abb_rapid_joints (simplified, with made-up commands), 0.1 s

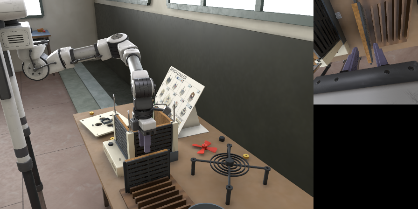R joints 12 103 103 93 78 77 -102, 539 -459 194, 0 0 -100, 0 -100 0, 36. Torso joints 690. Base. Camera 231 -1260 725, 38 84 -40, 91 -42 -2
MoveAbsJ [12.1,102.5,102.7,92.6,77.6,77.2,-101.6], v10, fine, tool0;
g_MoveTo 36.1;
Set_torso [689.9];
Set_base [0.0,0.0,0.0];

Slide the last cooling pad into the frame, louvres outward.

MoveAbsJ [12.2,102.0,103.2,92.5,78.2,76.7,-101.7], v20, fine, tool0;
Set_base [0.1,0.0,0.0];
